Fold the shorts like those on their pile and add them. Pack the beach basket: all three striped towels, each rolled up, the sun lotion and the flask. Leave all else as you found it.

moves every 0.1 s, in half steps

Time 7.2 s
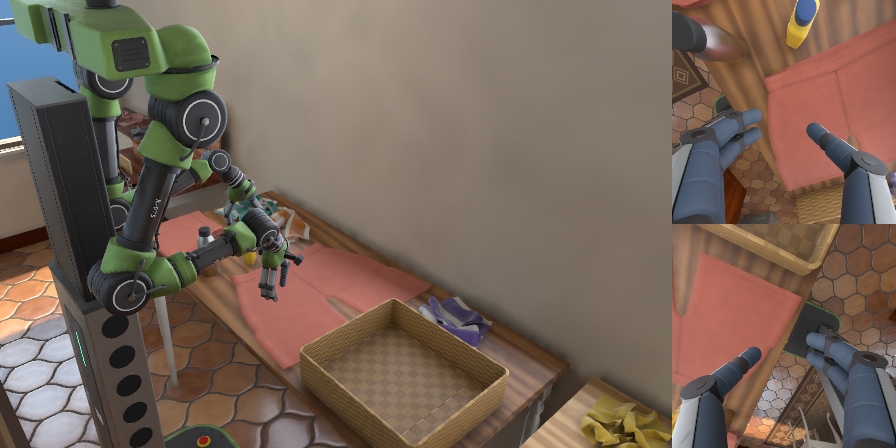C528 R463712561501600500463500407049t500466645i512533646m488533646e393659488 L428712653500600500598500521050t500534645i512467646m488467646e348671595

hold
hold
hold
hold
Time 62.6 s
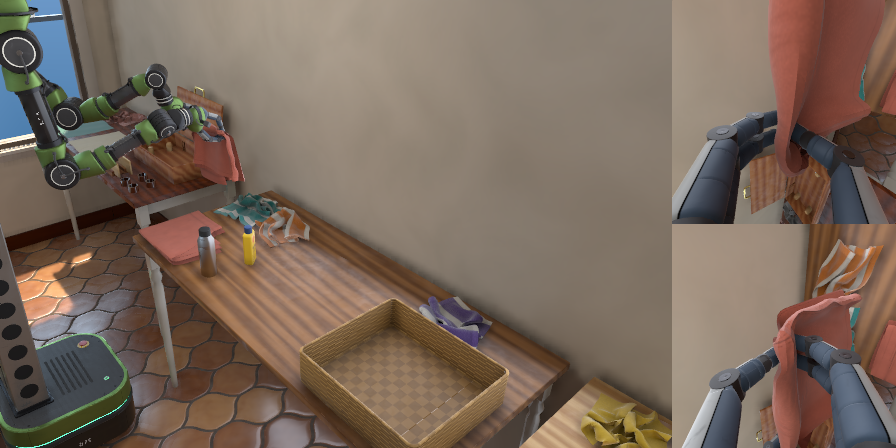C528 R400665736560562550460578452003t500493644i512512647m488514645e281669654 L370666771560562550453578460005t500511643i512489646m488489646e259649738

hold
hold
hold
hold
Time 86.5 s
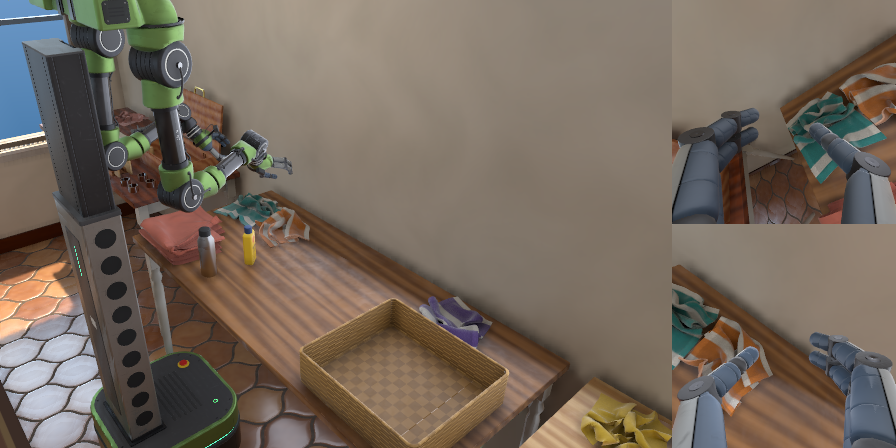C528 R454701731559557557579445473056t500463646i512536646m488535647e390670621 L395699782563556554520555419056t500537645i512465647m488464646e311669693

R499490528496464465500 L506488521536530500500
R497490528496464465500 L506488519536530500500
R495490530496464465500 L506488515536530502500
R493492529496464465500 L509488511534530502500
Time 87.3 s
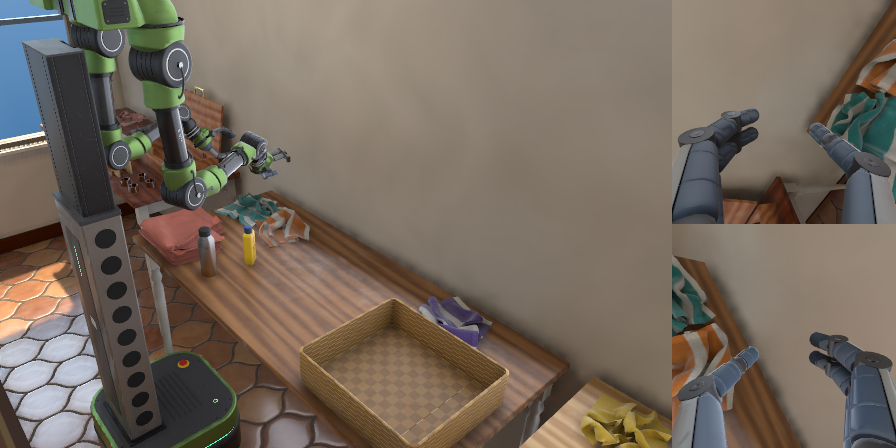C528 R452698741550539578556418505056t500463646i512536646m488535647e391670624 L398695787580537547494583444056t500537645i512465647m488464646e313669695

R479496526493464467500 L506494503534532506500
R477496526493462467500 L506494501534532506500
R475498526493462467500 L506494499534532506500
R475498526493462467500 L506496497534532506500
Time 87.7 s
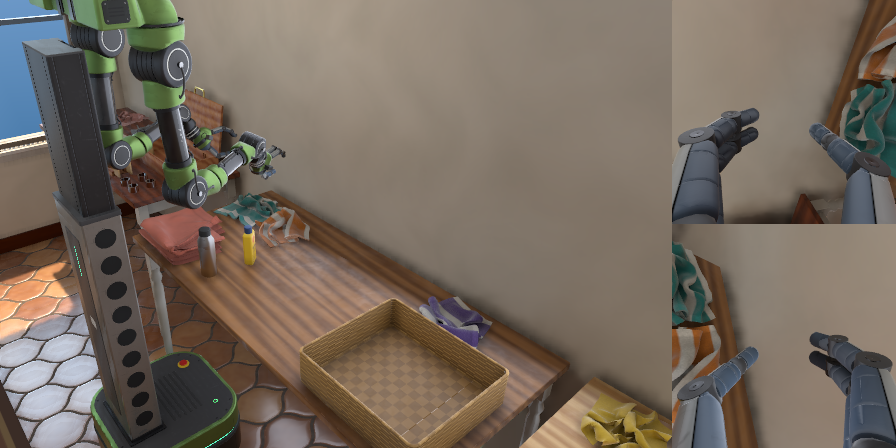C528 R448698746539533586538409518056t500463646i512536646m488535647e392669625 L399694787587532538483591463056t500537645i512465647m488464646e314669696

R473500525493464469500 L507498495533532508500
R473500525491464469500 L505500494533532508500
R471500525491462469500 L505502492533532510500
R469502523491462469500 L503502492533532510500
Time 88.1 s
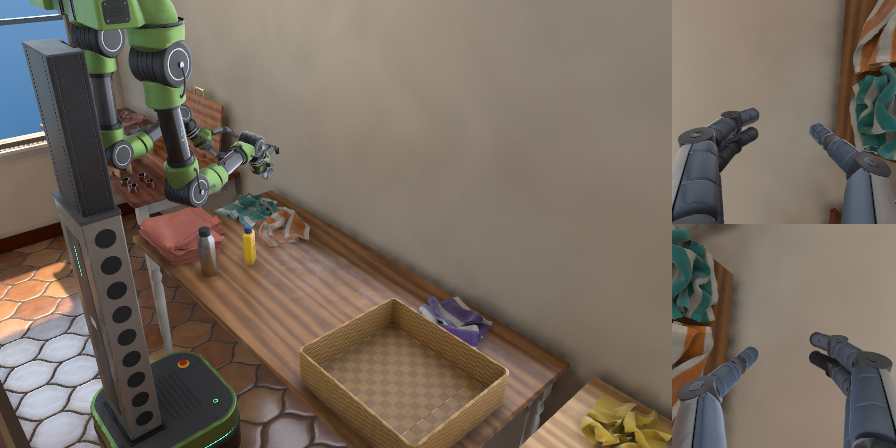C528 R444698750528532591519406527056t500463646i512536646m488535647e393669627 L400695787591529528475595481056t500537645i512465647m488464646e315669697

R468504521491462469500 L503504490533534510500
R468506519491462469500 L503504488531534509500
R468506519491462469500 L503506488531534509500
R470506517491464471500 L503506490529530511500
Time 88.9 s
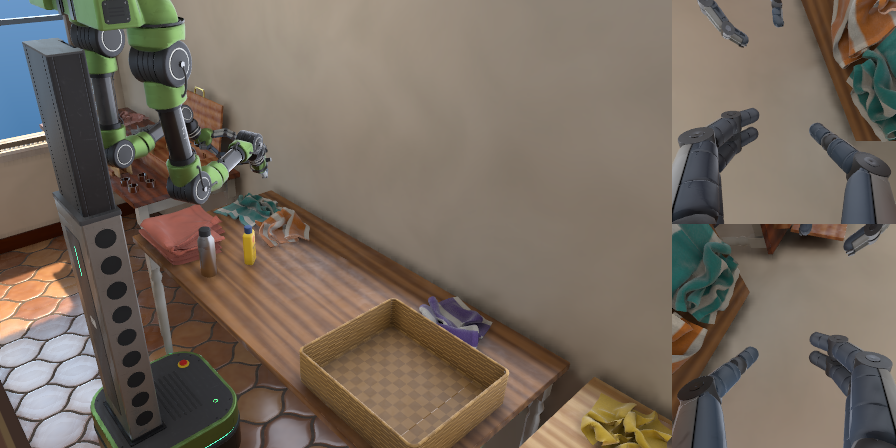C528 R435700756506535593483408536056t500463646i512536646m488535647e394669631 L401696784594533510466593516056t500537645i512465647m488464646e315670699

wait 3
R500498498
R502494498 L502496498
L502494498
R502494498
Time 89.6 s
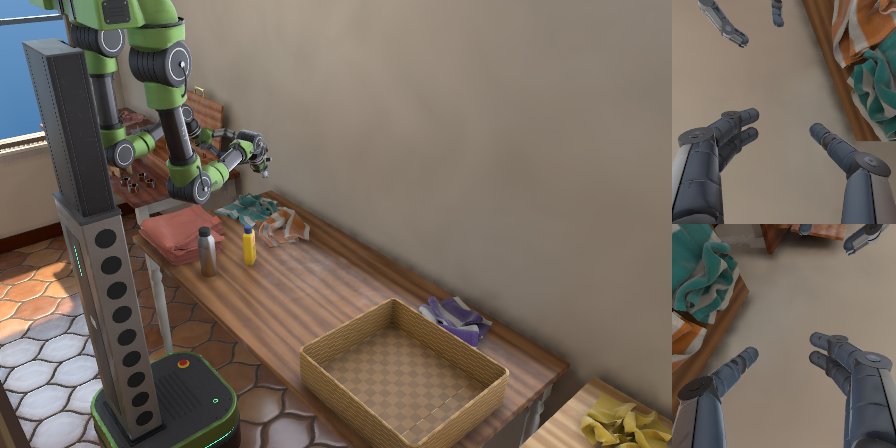C528 R436699756506535593483408536056t500463646i512536646m488535647e394669631 L402696784594533510466593516056t500537645i512465647m488464646e315670699

hold
L500496496
hold
hold
R490502503497488490500 L499504494510512503500
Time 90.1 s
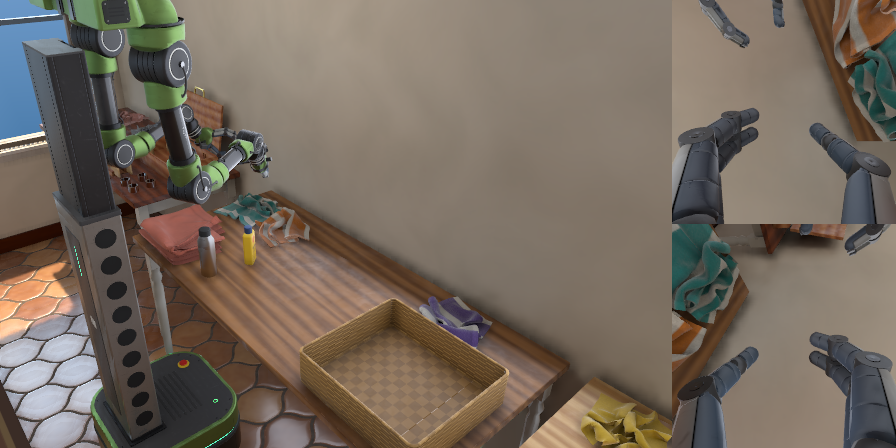C528 R436699756506535593483408536056t500463646i512536646m488535647e394669631 L402696784594533510466593516056t500537645i512465647m488464646e315670699

R479506508494476481500 L499508490519522508500
R471510511491466473500 L499512490527530511500
R466512513489462471500 L499512488531532513500
R467512511487462470500 L499514488531534513500
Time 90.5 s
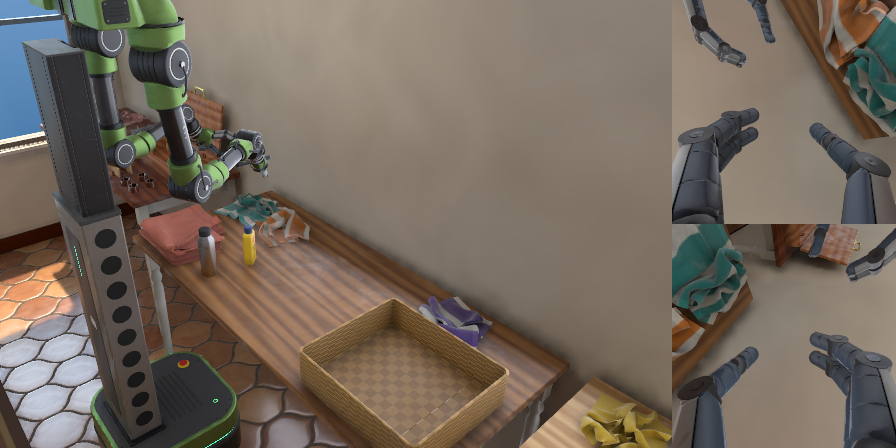C528 R432701757496539592467413536056t500463646i512536646m488535647e395669633 L402697783593537501465588532056t500537645i512465647m488464646e316670700

R467514511487462470500 L497514488531534515500
R469514509487462470500 L497514488531534515500
R471514509487460470500 L495516487529534515500
R471514507487460470500 L495516489529534515500
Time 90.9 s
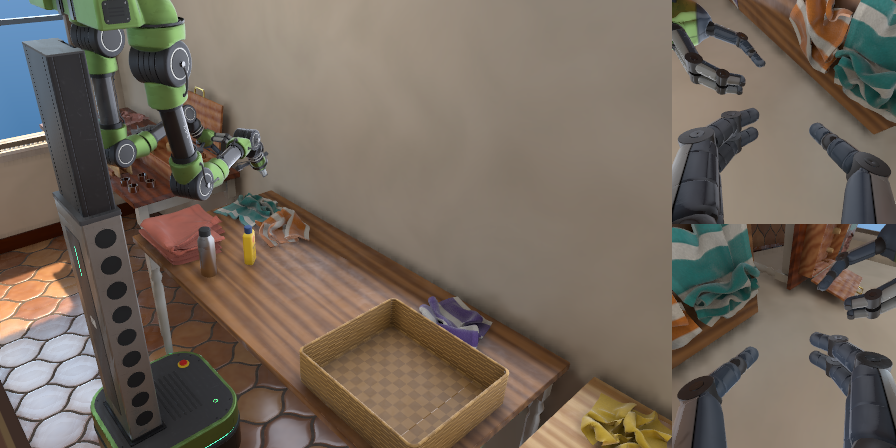C528 R427703759484547587445423532056t500463646i512536646m488535647e395668636 L401700781589545491466578553056t500537645i512465647m488464646e316670701

R473516505487462470500 L493518489528534517500
R474516503487462470500 L493516491528534517500
R476516503485462470500 L491518491528534519500
R476516501485462472500 L491518493528532519500
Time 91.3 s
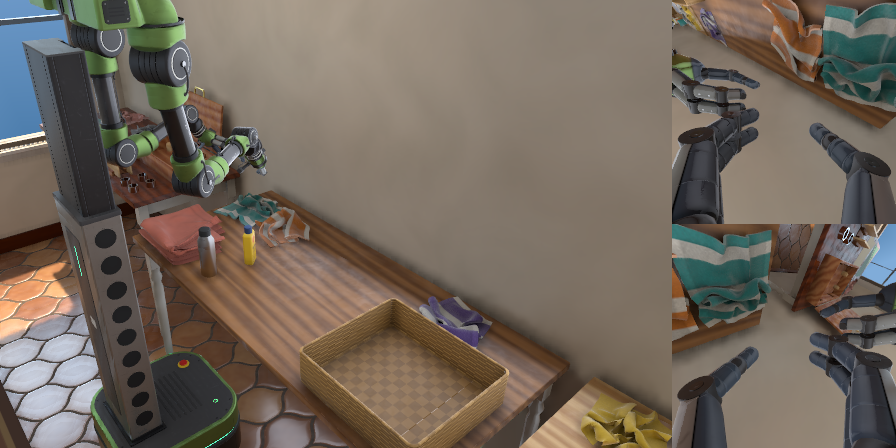C528 R422706760474557578427436523056t500463646i512536646m488535647e396667639 L400703779581555482471565570056t500537645i512465647m488464646e317670702

R478514500485462472500 L490518495528532519500
R482514500485462472500 L490518495528534519500
R484514498485462472500 L490516495526534519500
R486514499483462472500 L488516497526534521500
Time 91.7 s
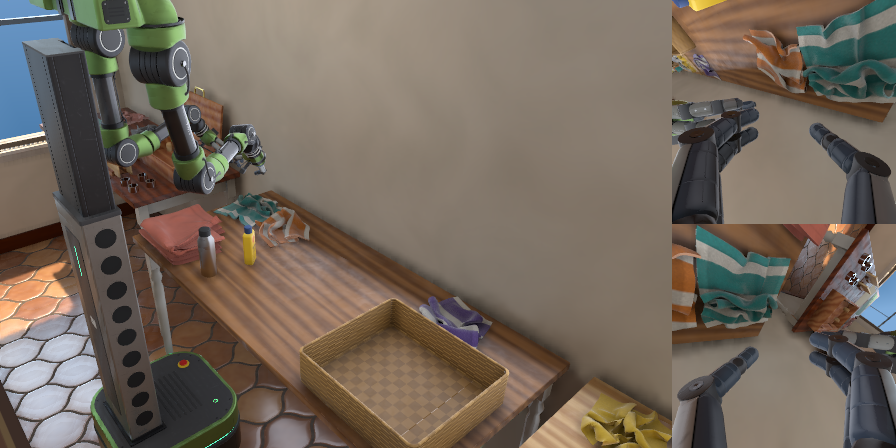C528 R419709760469568566414450511056t500463646i512536646m488535647e396666643 L399707779571567477480550584056t500537645i512465647m488464646e317670703

R486514497483464472500 L488516499526532521500
R488512497483464472500 L486516501526534521500
R488512497483462472500 L486516503526534521500
R492512497483462472500 L485514504526534523500
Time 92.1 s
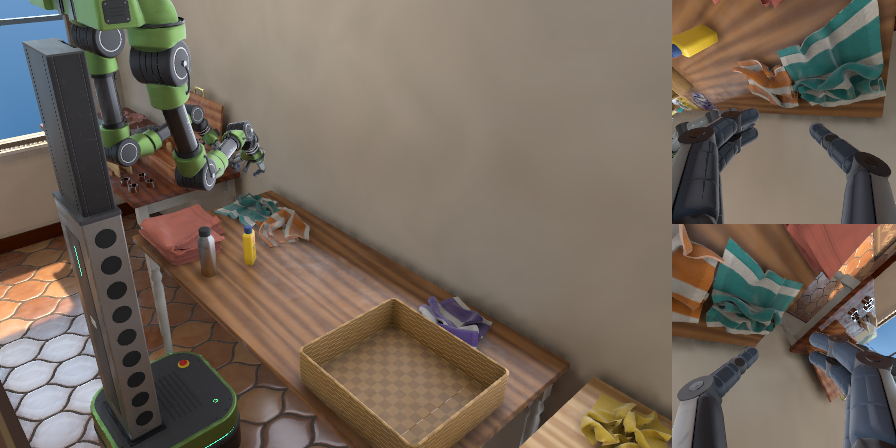C528 R417712760468579552407464497056t500463646i512536646m488535647e396665647 L396710779558578475492535593056t500537645i512465647m488464646e318670704

R494510497483462472500 L485512504526532523500
R498508498483464472500 L485510506526532523500
R498506498481464472500 L485510506526532523500
R502504496481464472500 L483510508526534525500
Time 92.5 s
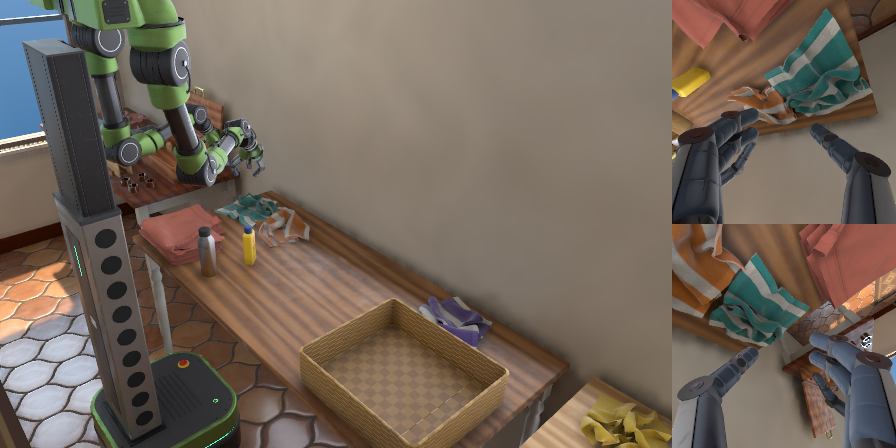C528 R416714760471587539405476481056t500463646i512536646m488535647e396664651 L394712780544587478504523597056t500537645i512465647m488464646e319670705

R500504496481462472500 L483508510524532525500
R503502494481462472500 L482504514524532525500
R502500496481464472500 L484502516524532525500
R507498495479464474500 L486500517523532527500
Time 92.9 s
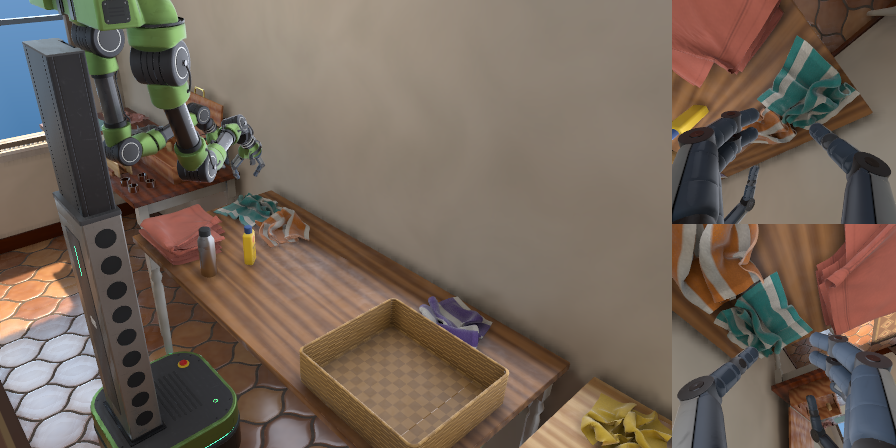C528 R417715759480596522408490461056t500463646i512536646m488535647e396662655 L390714783526595484522510597056t500537645i512465647m488464646e320670706

R506496499479464474500 L486498517523532527500
R510494499479464474500 L484496518523532529500
R512494499479466474500 L484496518521532526500
R512492499482470476500 L486496517518528524500
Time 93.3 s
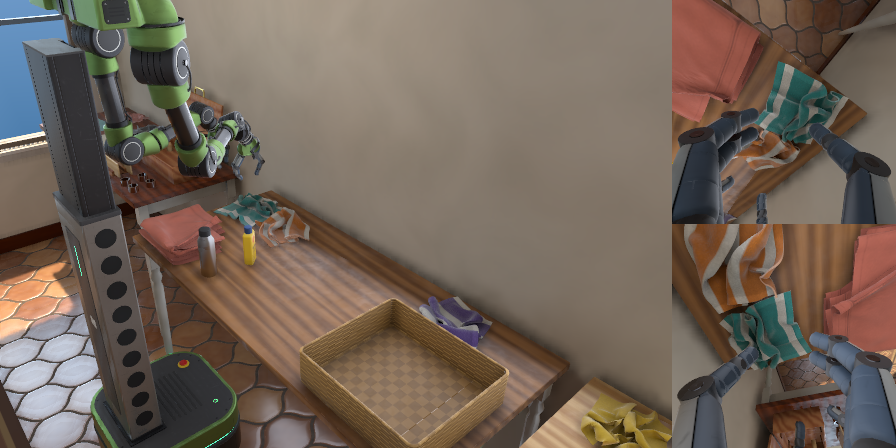C528 R419715759490599509416496446056t500463646i512536646m488535647e395660660 L388714786511599492536503593056t500537645i512465647m488464646e321670708

R508492499486476482500 L489496513514522518500
R506494499491486489500 L493496507
L498496502506506505500
hold
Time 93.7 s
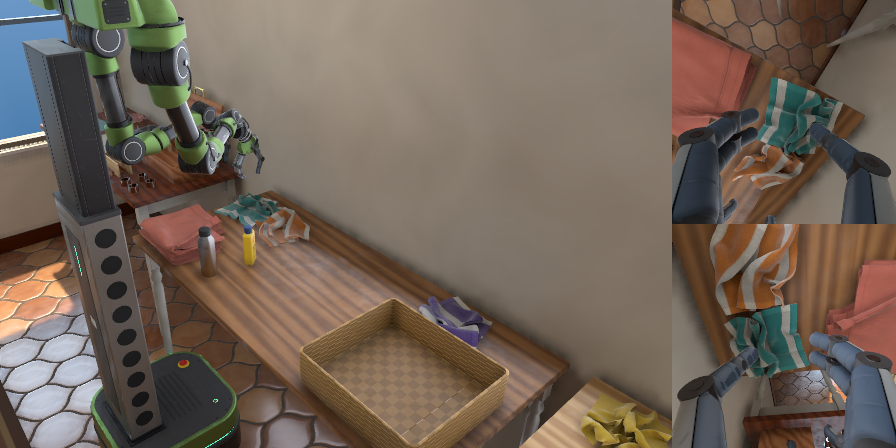C528 R420714759500600500423499436056t500463646i512536646m488535647e395659662 L386714789500600499547500588056t500537645i512465647m488464646e322670708

hold
hold
hold
R500506496e500508500 L498506498e502508502
R500520496e500522500 L498520498e502522502
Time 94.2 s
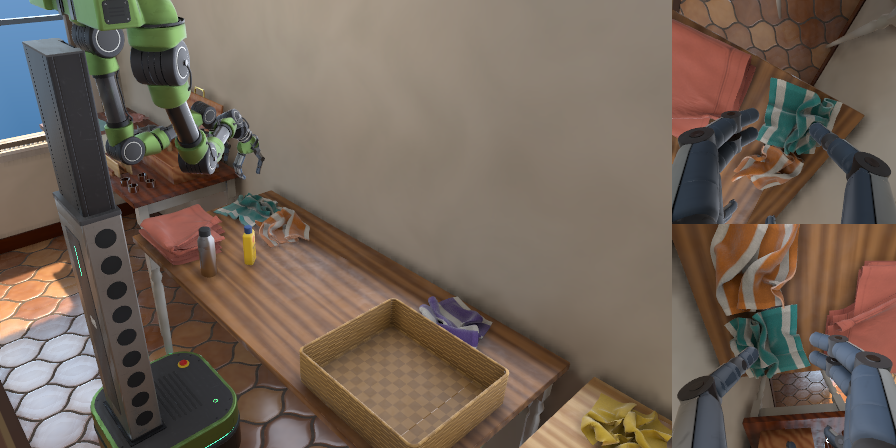C528 R420714759500600500423500436056t500463646i512536646m488535647e395659662 L386714789500600500547500588056t500537645i512465647m488464646e322670708

R500538496e500540500 L498538496e502540502
R500554498e500552500 L500554496e502552502
R498568498e500556500 L500568496e500558500
R498568498e500556500 L500568498e502558500
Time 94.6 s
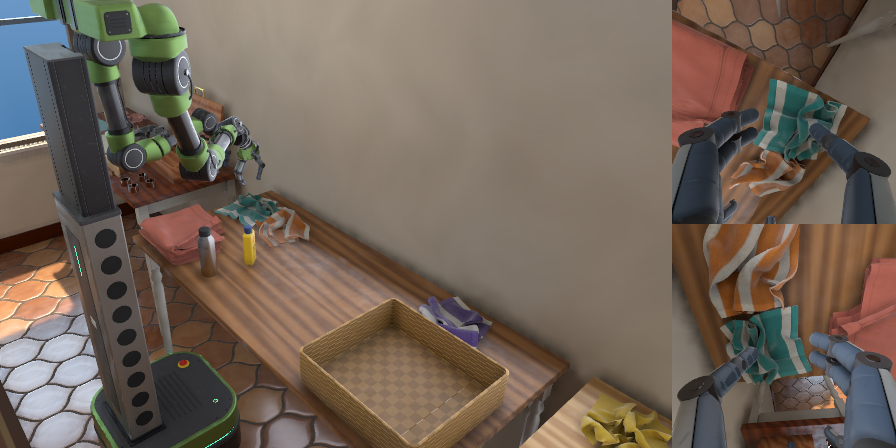C528 R421722759500600500423500436056t500463646i512536646m488535647e395667662 L386722789500600500547500588056t500537645i512465647m488464646e322677708

R498562498e500556500 L500562498e502556502
R500554498e500556500 L498554498e502556502
R500554498e500556500 L498554496e502556502
R500554496e500556500 L498552496e502556502
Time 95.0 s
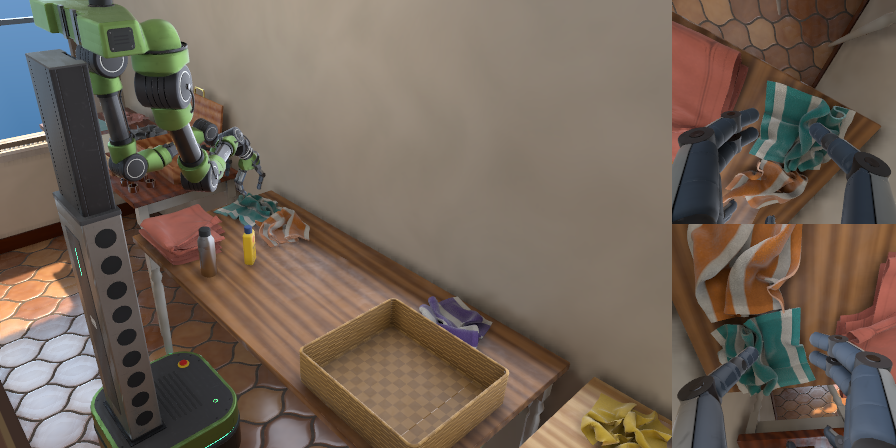C528 R420732759500600500423500436056t500463646i512536646m488535647e395676662 L386732789500600500547500588056t500537645i512465647m488464646e321686708

R500554496e500556500 L500554496e502556502
R500552496e500556500 L500550498e502556502
R500542498e500556500 L500542498e504556504
R500526498e500540500 L500526498e504542504
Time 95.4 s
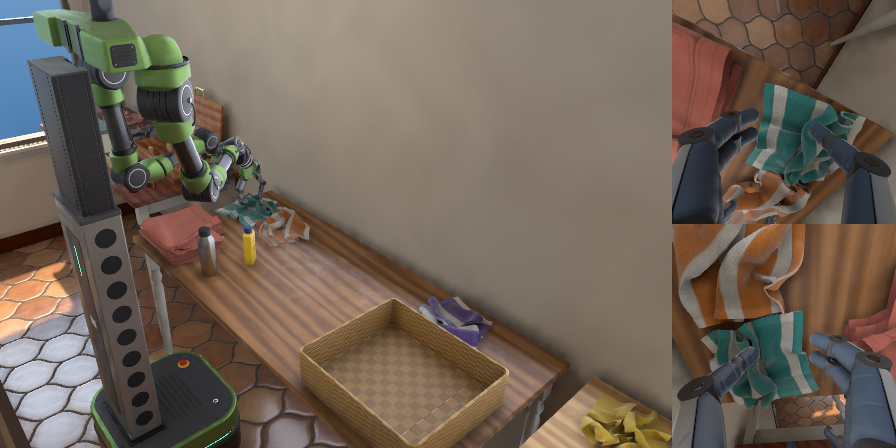C528 R421741759500600500423500436056t500463646i512536646m488535647e395685662 L386741789500600500547500588056t500537645i512465647m488464646e322695708

hold
hold
hold
R498510500 L501510494
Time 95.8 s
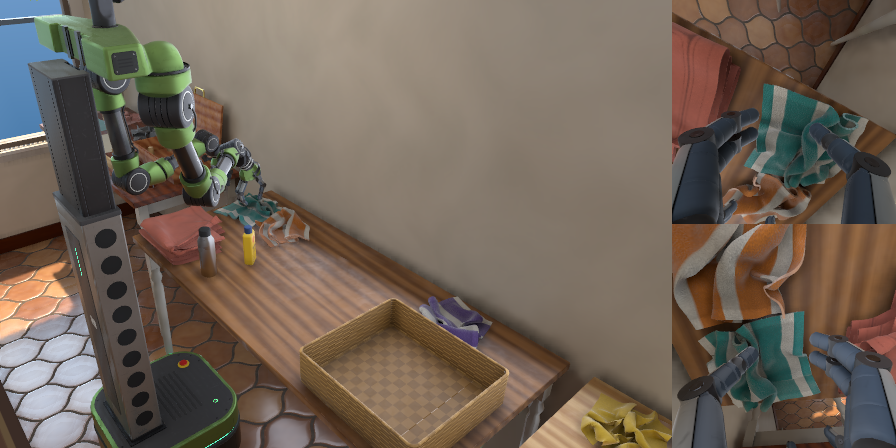C528 R421742759500600500423500436056t500463646i512536646m488535647e395688662 L386742789500600500547500588056t500537645i512465647m488464646e322698708

R496522504 L505522492
R493538507 L507538491
R491550509 L509550489
R493556509502498498500 L509558489
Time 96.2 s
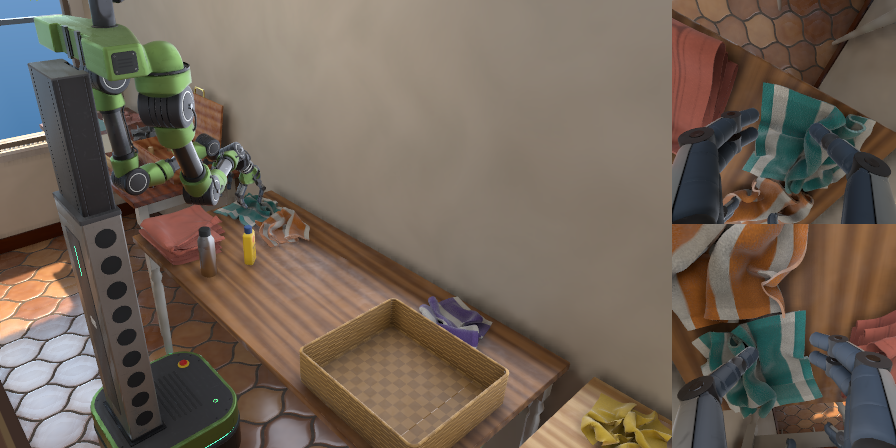C528 R420747760500600499423499436056t500463646i512536646m488535647e395687663 L387747788500600500547500588056t500537645i512465647m488464646e321698708

R493560509 L507560491
R495560506 L505560492502500500500
R496560502 L503560494
R498552498 L502552496
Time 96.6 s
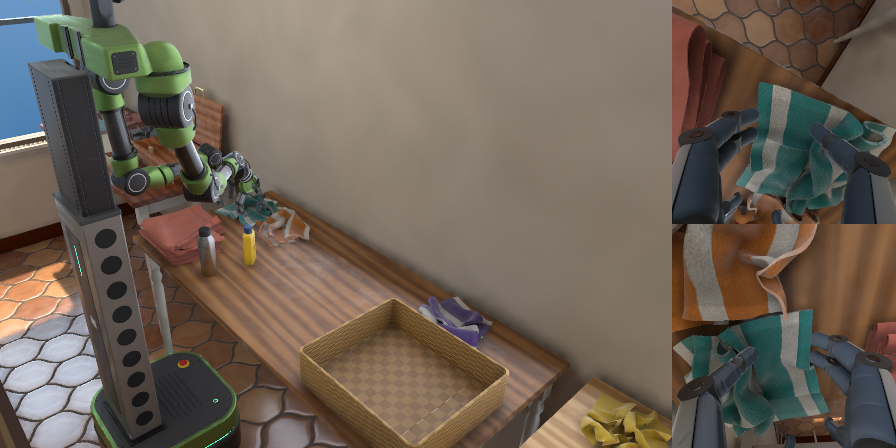C528 R419757762500600500424500435056t500463646i512536646m488535647e395686666 L388757787500600500547500588056t500537645i512465647m488464646e321698707

R498542498 L500542498
R500534498 L500532498
R500528498 L500528498
R500524496 L500524498
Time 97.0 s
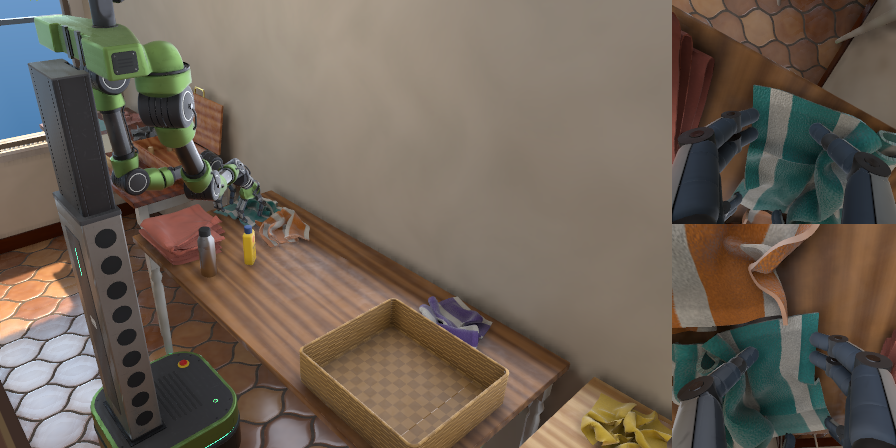C528 R419763762500600500424500435056t500463646i512536646m488535647e395685667 L388763787500600500547500588056t500537645i512465647m488464646e322698708

R500518496 L500518498
R500512498 L500512498
R500506498 L500506498
hold
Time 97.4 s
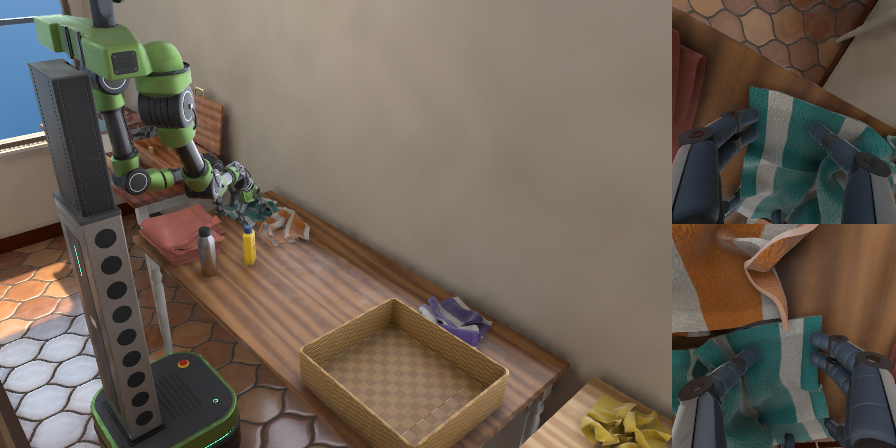C528 R419767762500600500424501435056t500463646i512536646m488536647e395684668 L388767787500600500547500588056t500537645i512464647m488464646e322698708

R498502498 L498502496
Li500499499
hold
Lm500500501
Rm500501499 Li500499500
Rt500505500i500495501m500495500 Lt500495500i500504500m500505500
R500502498i500495500 L500502498
